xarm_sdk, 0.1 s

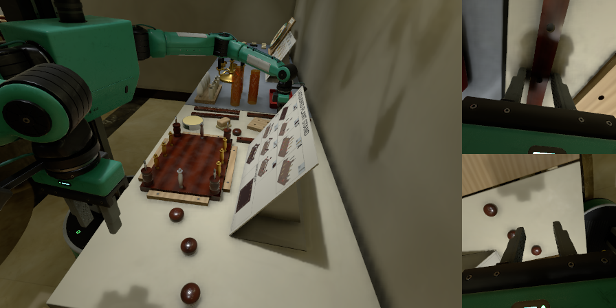R 567 -456 189, 0 0 -100, -99 -17 0, 43. L 700 443 12, 0 0 -100, 27 -96 0, 39. Base. Camera 844 -609 514, -28 76 -58, 93 37 5
right.set_servo_cartesian([567.3, -455.5, 188.5, -179.8, 0.0, -80.3])
right.set_gripper_position(331)
left.set_servo_cartesian([699.9, 443.0, 12.1, 179.8, -0.2, 15.6])
left.set_gripper_position(301)
base.move(0.0, 0.0, 0.0)

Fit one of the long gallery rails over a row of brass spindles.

right.set_servo_cartesian([567.4, -455.6, 188.5, -179.8, 0.1, -80.3])
left.set_servo_cartesian([700.8, 442.9, 12.2, 179.7, -0.2, 15.6])
left.set_gripper_position(0)
base.move(-0.1, 0.1, 0.0)
